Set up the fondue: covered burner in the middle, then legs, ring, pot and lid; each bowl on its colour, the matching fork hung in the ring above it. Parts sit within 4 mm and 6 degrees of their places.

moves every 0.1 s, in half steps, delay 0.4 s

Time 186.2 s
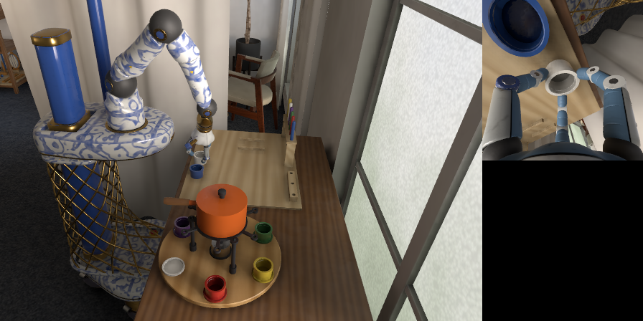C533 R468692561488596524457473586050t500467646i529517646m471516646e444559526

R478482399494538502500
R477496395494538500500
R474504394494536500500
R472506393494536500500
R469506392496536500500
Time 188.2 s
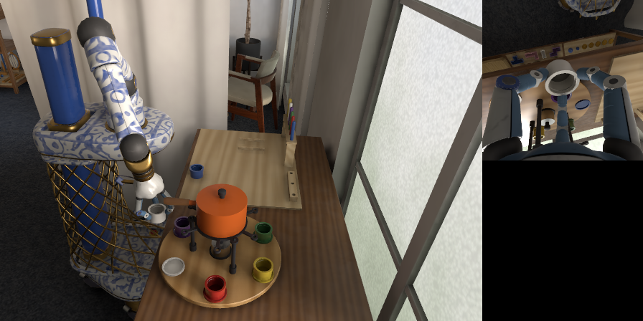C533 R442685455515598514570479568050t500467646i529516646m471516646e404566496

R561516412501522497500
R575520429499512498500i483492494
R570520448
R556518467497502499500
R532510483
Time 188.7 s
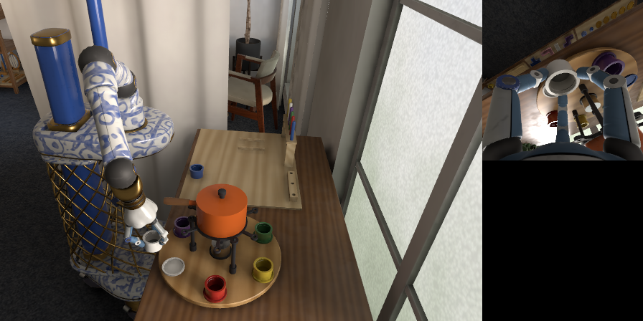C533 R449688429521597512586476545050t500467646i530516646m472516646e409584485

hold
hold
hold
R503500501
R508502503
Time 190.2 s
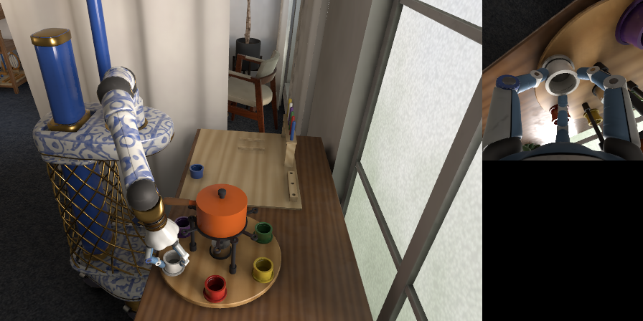C533 R461694421522597511587476543050t500467646i529516646m472516646e418599482

R500500500
hold
hold
hold
R498502501
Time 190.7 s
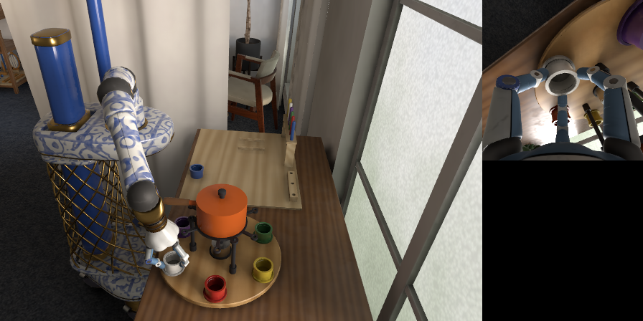C533 R461695421522597511587476544050t500467646i529517646m471516646e418599482

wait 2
R500500500t500512496i485491495
Rt500506498i493496498m507496498
Rt500499500i500500501m500500501
Ri501501500m499500500
Rt500498500i501501500m499501500
Rt500498500i501501500m498501500
Rt500497500i502501500m498501500
Rt500498500
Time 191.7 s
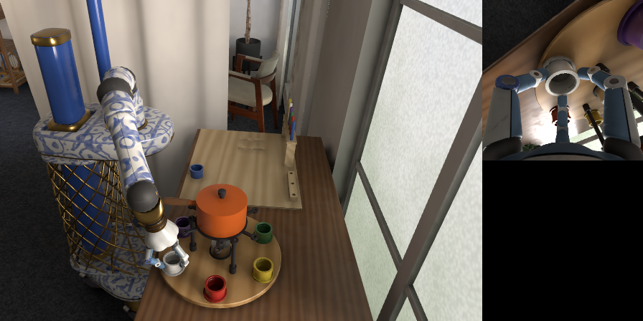C533 R461695421522597511587476543054t500465646i531518647m470517647e418599482

Rt500500501i501500500
R498486501t500495500i505503500m495503500
R496466500t500493500i506503500m494504500
R477458507
R454464521500502500500i503502500
R432474541499504503500
R423482560497508508500m499501500
R428486579496512510500
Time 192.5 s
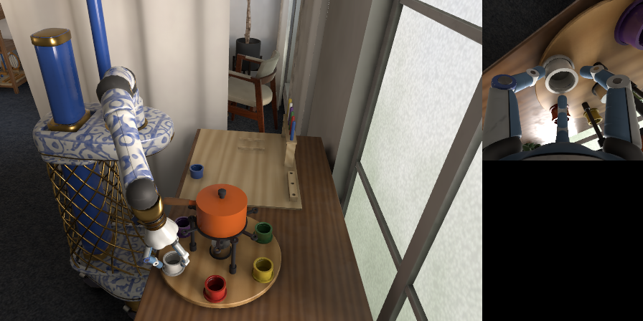C533 R461690421522597511587476544068t500458646i536521647m464520647e416594483

R446488595493516514500
R470490607493518514500
R497490614493518514500
R514492615493518514500
R526494612493516514500
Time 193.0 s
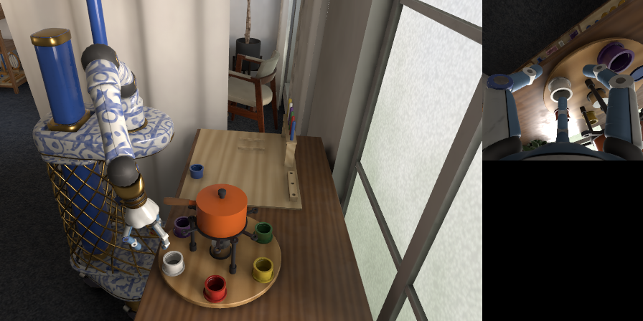C533 R443685436518598506591482538072t500456646i538522647m462522646e408571493

R533494612493516514500
R536494610492516512500
R536494610491516510500
R536496610491516510500
R536496610489516511500
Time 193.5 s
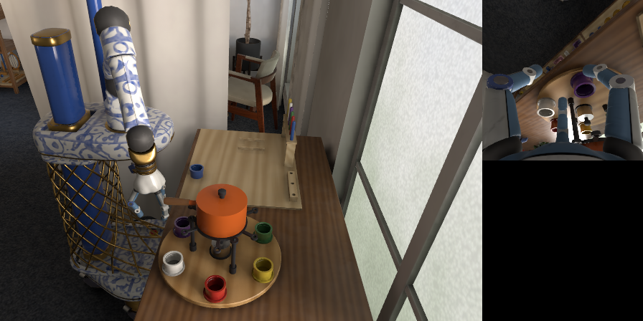C533 R444683465506600496597495524072t500456646i538522647m462522646e419555513

R536496610489516511500
R536498610491516510500
R536500609491514510500
R537502608490514508500
R538506610490512506500
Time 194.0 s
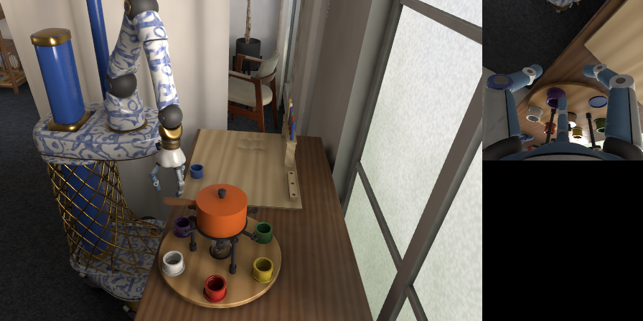C533 R453682493496599486599505509072t500456646i538522647m462522646e434549537

R534512609491510506500
R533520608495506504500
R528526590
R521528567
R512520540
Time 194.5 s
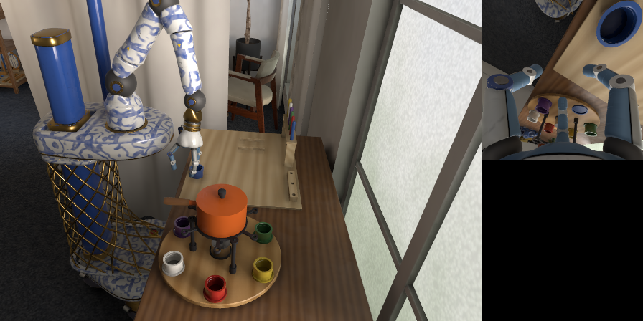C533 R462683522487597478599512495072t500456646i538522647m462522646e444550563

hold
hold
hold
hold
hold
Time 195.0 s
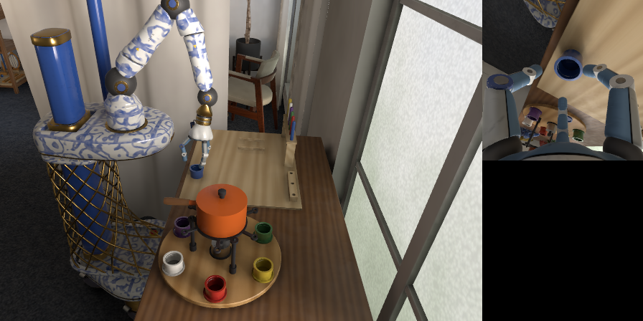C533 R467689540485596477599514493072t500456646i538522647m462522646e448554573

R501518502
R499536503t500503500i498499500m502499500
R499544503t500508500i493496500m507496500
R500538500t500512500i490494500m510494500
R500522500t500512500i490494500m510494500
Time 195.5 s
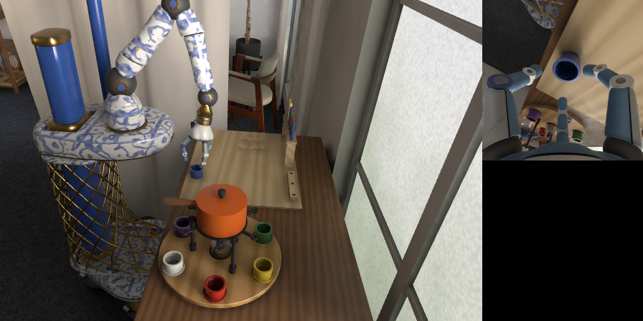C533 R467690540485596477599514493072t500456646i538522647m462522646e449555573

R500508500500500500500t500512500i489494500m510494500
Rt500502499i498499499m503498499
R500500500t500506498i493496497m509494497
Rt500511495i486492493m516490493
Rt500514495i485491494m517490493
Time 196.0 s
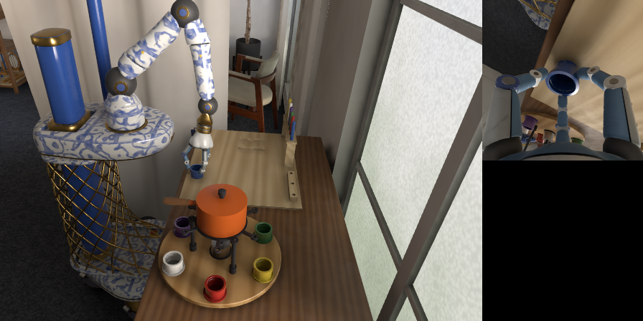C533 R467698541485596477599514493052t500466647i529517647m469518647e455561573

R501496497
R504484490m516490494
R512470476500496500500t500512496
R521466450502488499500
R532470429502482499500
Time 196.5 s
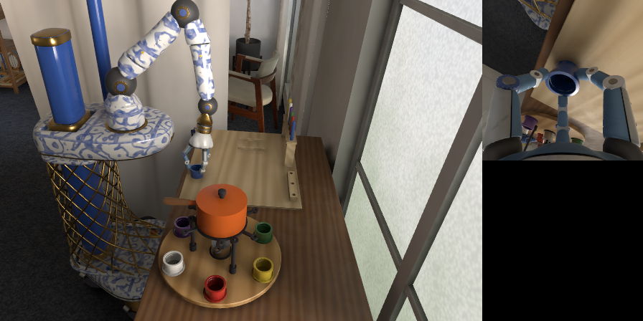C533 R467697540485596477599514493050t500467646i528516646m471518646e455561573

R538476413502476499500
R541482410502474499500
R540486408502474499500i485493495m515488494
R542490407502474499500
R542492407502474499500
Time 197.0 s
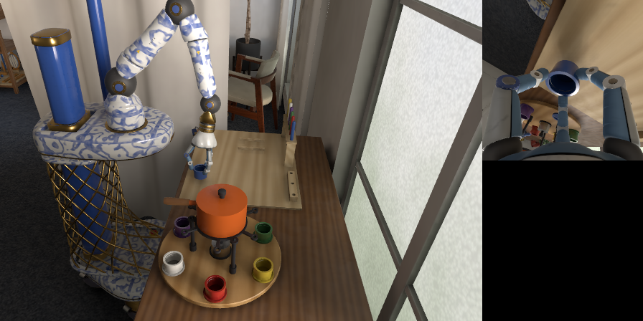C533 R474690526488597477599513505050t500467646i528516646m471518646e452557563

R542492407501474497500
R542496407499474498500e504520442
R540500408499476498500e507526443
R539508411499480498500
R539514415499486498500
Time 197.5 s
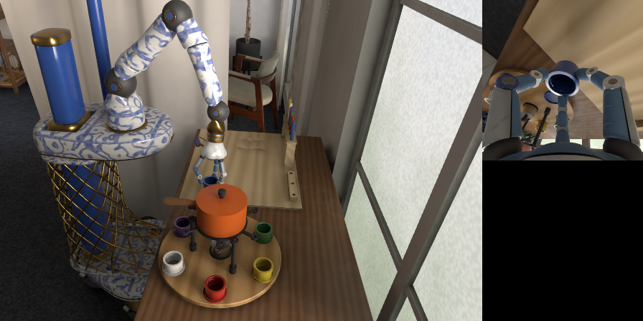C533 R485687502494597477595513529050t500467646i528516646m470517646e453559544

R531518433499492498500
R523516452
R512508476
hold
hold
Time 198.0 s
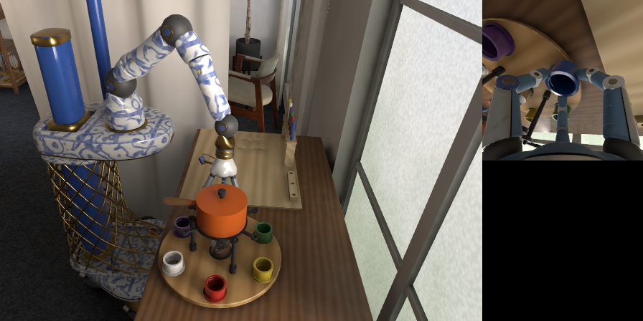C533 R495690480498597476589512543050t500467646i528516646m470517646e455568529

hold
R500500500
R499504498
R498506496498500501500
R499508498
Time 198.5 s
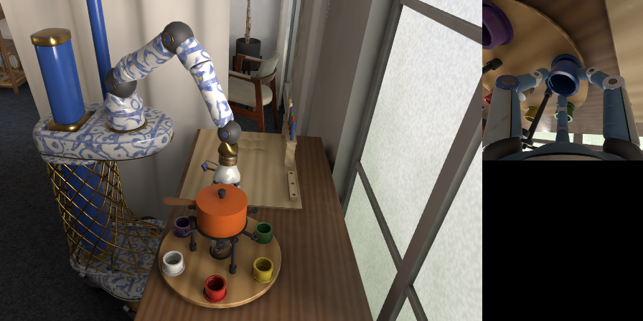C533 R497691476499597476589512543050t500467646i528516646m470517646e456570527

R500508500
R500508500
R500508500
R500508500
R500508500
hold
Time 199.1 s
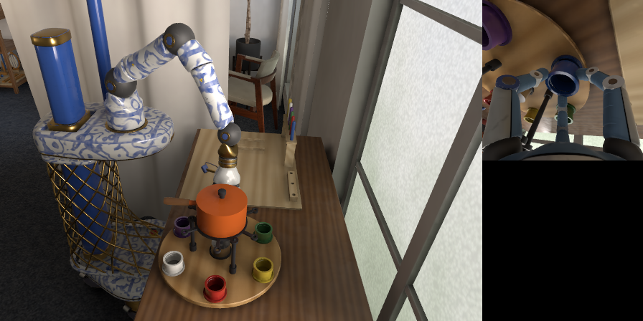C533 R497693476498597475589513543050t500467646i528516646m470517646e457572527

hold
hold
Rt500510497i490494497m512491496
Rt500503499i496498499m504497499
Rt500499500i501500500m499500500
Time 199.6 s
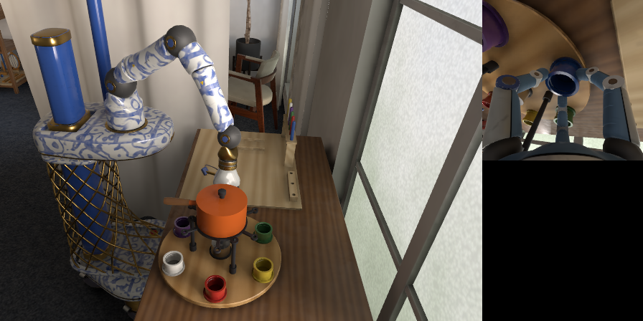C533 R497695476498597475589513543050t500467646i528516646m470517646e458573527

Rt500499500i501501500m499501500
Rt500498500i501501500m499501500
Rt500498500i502501500m498501500
Rt500497500i502501500m498501500
Rt500498500i502501500
R501496502t500498500i503502500m498501500
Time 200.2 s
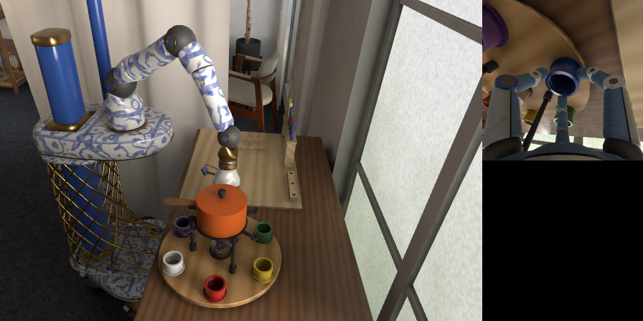C533 R497695476498597475589513543054t500465646i529517646m469518647e458573527

R500476504t500494500i507504500m495503500
R503454512t500494500m495503500
R514446533i505503500
R525450557502498499500t500503500i497498500m503498500
R535458576503494497500t500510500i491495500m509495500
R541464589503492497500t500512500i490494500m510494500
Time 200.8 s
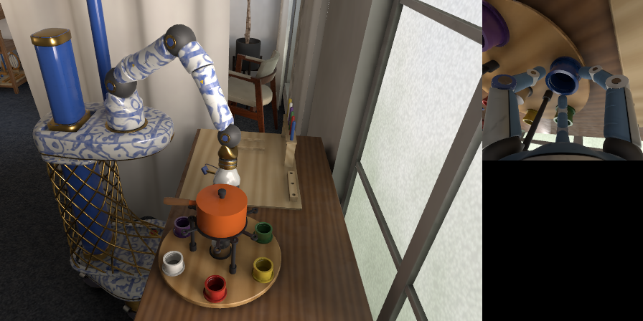C533 R497692476498597475589513543065t500459646i535520646m465520647e456569528

R546466596504490494500t500512500i490494500m511494500
R546466596506486493500t500511500i490494500m511494500
R546466596506486493500t500506500i495498500m505497500
R546468596506486493500t500504499i494497498m506497498
R546468596505486491500t500501500i498499500m502499500
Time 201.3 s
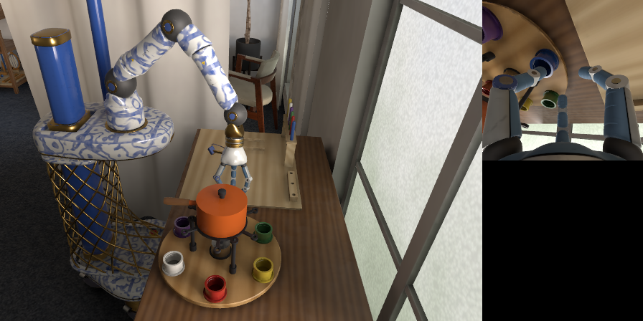C533 R505680494502597477587510547051t500467646i529517646m470517647e453561540

R546468596505484491500i499499500m502499500
R544468597505484491500t500505499i494496498m506496498
R546468596505486491500t500501500i499500500m501499500
R546468598505486491500t500501500i498499500m502499500
R546468596505486491500t500505499i494496498m507496498
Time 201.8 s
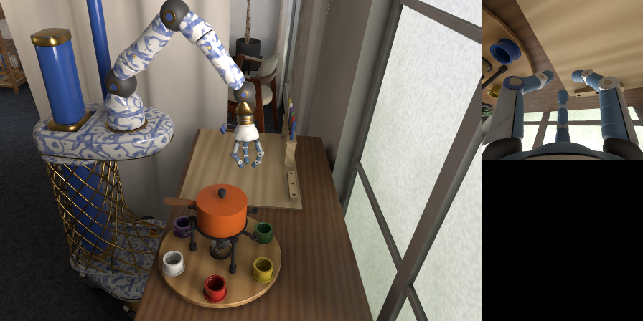C533 R517671520512598482581501559033t500475646i521512646m479512646e451556550

R546468596503486490500t500500501i500500501m500500501
R546468596503486490500t500505499i494497498m506497498
R546470596503486490500t500499501i503502502m496502502
R545470594503486490500
R546470596503486490500t500498501
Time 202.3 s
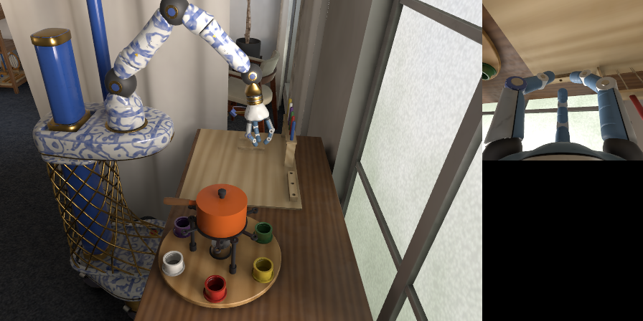C533 R529663546521597488572493569022t500479646i516509645m484509645e450555558

R546468598503486490500
R546468596502486488500
R546470598502486488500
R548470597503488490500
R550474596501490493500
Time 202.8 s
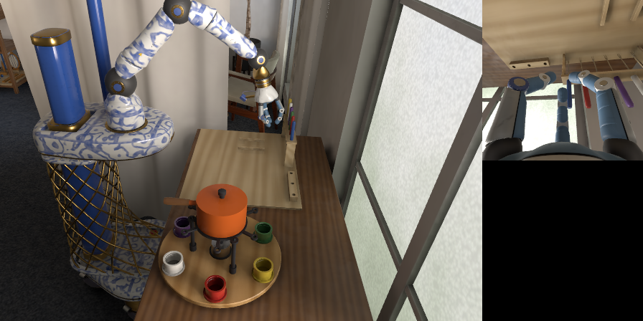C533 R541655572530595492562487577026t500479646i518511646m482510647e452557567

R555482592500492494500
R557490587
R552500570501498497500
R541508548
R522506523
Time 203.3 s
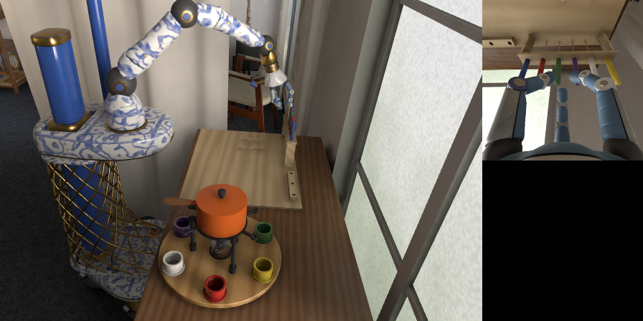C533 R554647598537593497552482583026t500479647i518511647m482510647e458565577

hold
hold
hold
hold
hold
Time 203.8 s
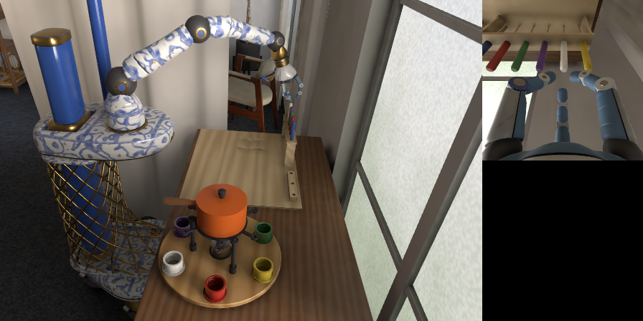C533 R564647611538592498551481584026t500479647i518511647m482510647e465576584

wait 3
R498520501
R496542502t500503500i498498500m503499500
R498550501t500505500i496497500m505498500
R498544501t500505500m505497500
R500526500t500505500i495498500m505497500
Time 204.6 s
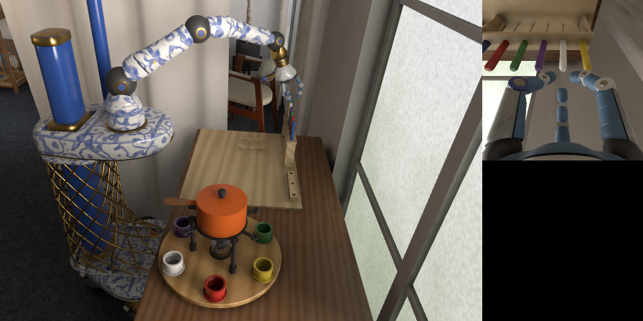C533 R564647611539592498551480584026t500479647i518511647m482510647e465576584

R500510500t500505500i495498500m505497500
Rt500505500i495498500m505497500
Rt500501500i499499500m503498500
Rt500505497i493495496m508495495
Rt500511494i486491491m515491490
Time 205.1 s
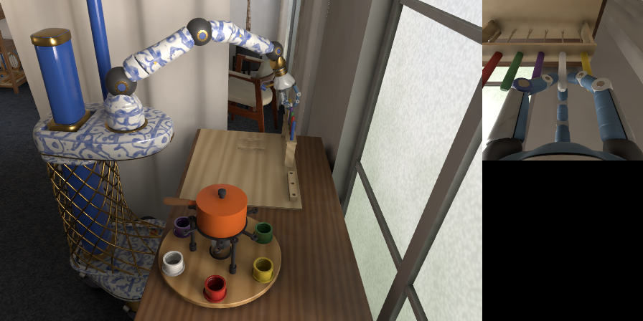C533 R564658611539592498551481584015t500485647i514508647m487508647e466578584

R497496499t500515491i480489487m519489486
R485478500m518490488
R472458501i482489488
R470436501m517491489
R479422502
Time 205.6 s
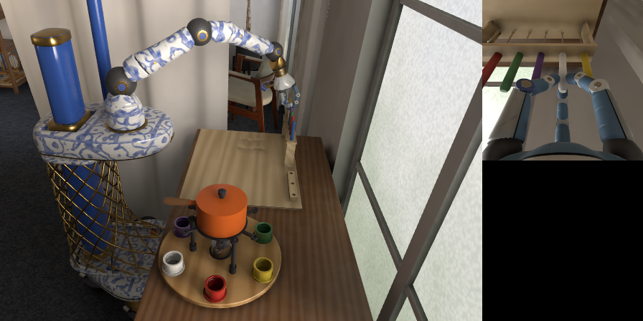C533 R564658611539592498551481584010t500487646i512507646m490506646e466578584

R484416502
R486414502
R487414499
R487416499
R484430493
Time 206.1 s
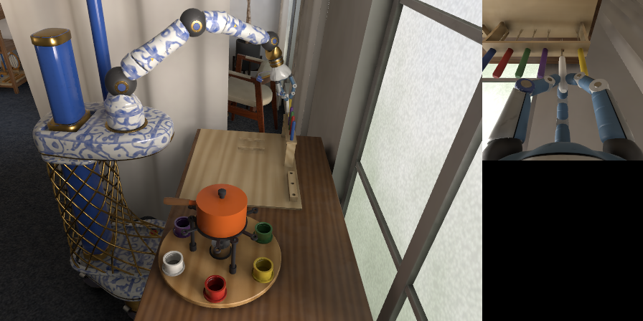C533 R558643612539592498551480584008t500488646i512507646m491505646e459568583

R480446482
R469462456500502500500
R457474431
R447480413501504502500t500514493i481488487m516492490
R446484403502506504500
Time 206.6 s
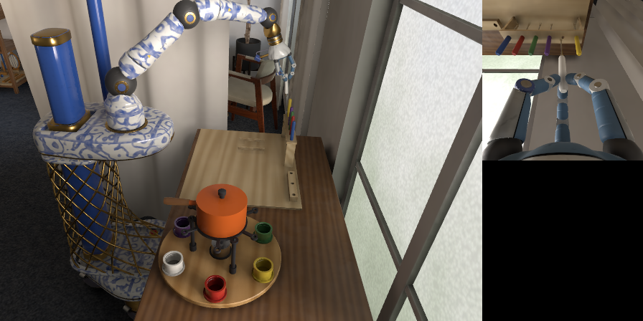C533 R554623611539592498551480584008t500488646i512507646m491505646e454561580

R447488403502508504500
R449488402502510504500
R449486400502512504500
R450486399502512506500
R452486399500512506500
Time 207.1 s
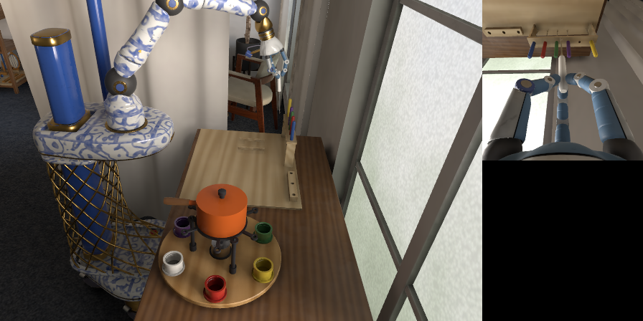C533 R542617591539592497554480582009t500488646i512507646m491505646e439548569

R454486398500512506500
R452486399502514506500
R453486400502514504500
R452486399500512504500
R453486400500512504500
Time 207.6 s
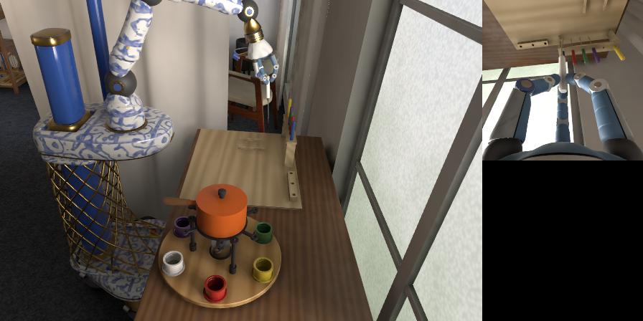C533 R529613564535593495562480576009t500488646i512507646m491505646e426541561

R453486400502512504500
R452486399502512504500m515492491
R453486400500512504500
R452488399500512504500
R453488400502512504500
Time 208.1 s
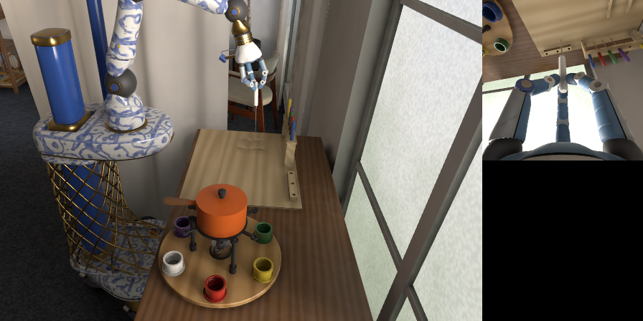C533 R517610537532595493571481568008t500488646i512507646m491505646e417538557

R453488400502514504500
R452490399499514503500
R451490401499512503500
R453488400499512503500
R453490400500512504500
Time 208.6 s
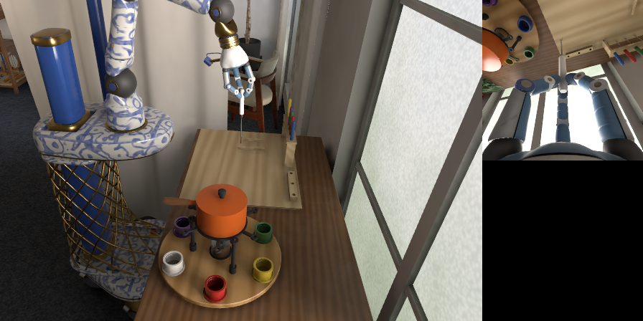C533 R504607511528596491579482559009t500488646i512507646m491506646e414538553

R452488399499512503500
R452486399501514502500
R450484399501514502500
R453486400499512503500
R455488400499512503500
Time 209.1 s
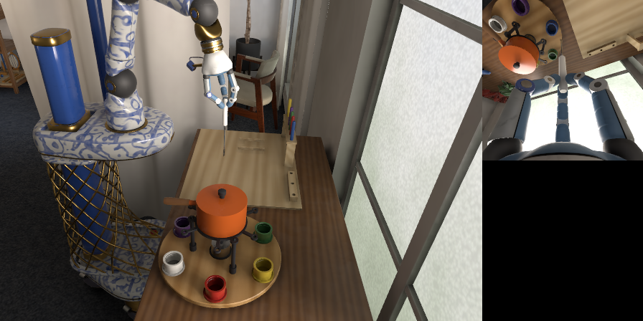C533 R491604484524596488585485550009t500488646i512507646m491506646e417540546

R455492400499512503500
R459502398499512503500
R460512397499514503500
R467532399498512501500
R476552408498510501500t501514492i481487486m514492491
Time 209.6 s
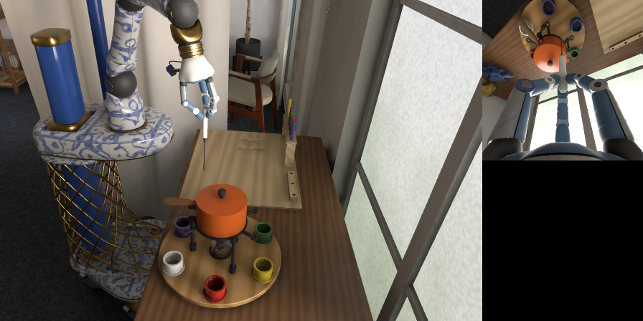C533 R479600457521597486591486540009t500488646i512507646m491506646e423545533

R486574428
R494588448498504501500
R499580470
R501560487e513510495
R499532498
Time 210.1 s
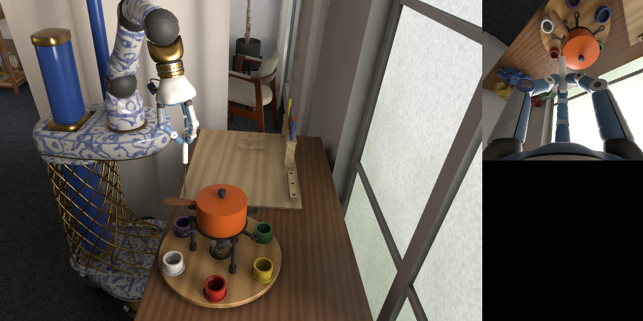C533 R470608432518597485594488531009t500488646i512506646m490505646e428557515

R501510502
hold
hold
R502502499499500498500t501514493m514493492
R504506498498500496500t501514492
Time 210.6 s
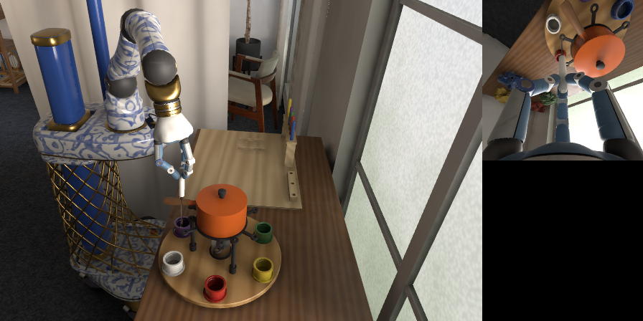C533 R470624426518597484595488530009t500488646i512506646m490505646e430559512

R503508497498500494500t501514492
R502508499t501514492
R500510500t501514493
R501510502t501514492
R500510500t501514492
